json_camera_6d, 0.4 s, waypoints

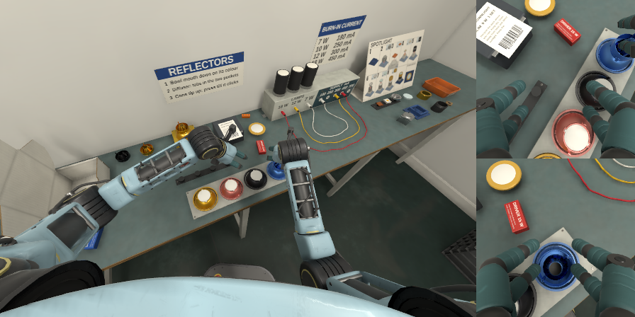R 173 -9 694, 12 5 99, 98 18 -13, 39, tips 19 -27 131, 19 28 131, -19 28 131, -19 -28 131. L -21 -10 662, 30 14 94, 82 47 -33, 74, tips 19 45 131, 19 -45 131, -19 -45 131, -19 45 131. Base. Camera 1456, 0 -58 -82
{"right": {"position": [0.173, -0.009, 0.694], "rotation": [0.182, -0.983, 0.028, 0.976, 0.177, -0.130], "gripper": 0.039, "thumb": [0.019, -0.027, 0.131], "index": [0.019, 0.028, 0.131], "middle": [-0.019, 0.028, 0.131], "ring": [-0.019, -0.028, 0.131]}, "left": {"position": [-0.021, -0.010, 0.662], "rotation": [0.485, -0.874, -0.027, 0.821, 0.466, -0.331], "gripper": 0.074, "thumb": [0.019, 0.045, 0.131], "index": [0.019, -0.045, 0.131], "middle": [-0.019, -0.045, 0.131], "ring": [-0.019, 0.045, 0.131]}, "base": [0.000, 0.000, 0.000]}

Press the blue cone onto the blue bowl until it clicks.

{"right": {"position": [0.173, -0.005, 0.699], "rotation": [0.182, -0.983, 0.027, 0.976, 0.177, -0.130], "gripper": 0.039, "thumb": [0.019, -0.027, 0.132], "index": [0.019, 0.028, 0.131], "middle": [-0.019, 0.028, 0.131], "ring": [-0.019, -0.028, 0.131]}, "left": {"position": [-0.021, -0.009, 0.662], "rotation": [0.485, -0.874, -0.027, 0.821, 0.466, -0.331], "gripper": 0.074, "thumb": [0.019, 0.045, 0.131], "index": [0.019, -0.045, 0.131], "middle": [-0.019, -0.045, 0.131], "ring": [-0.019, 0.045, 0.131]}, "base": [0.000, 0.000, 0.000]}
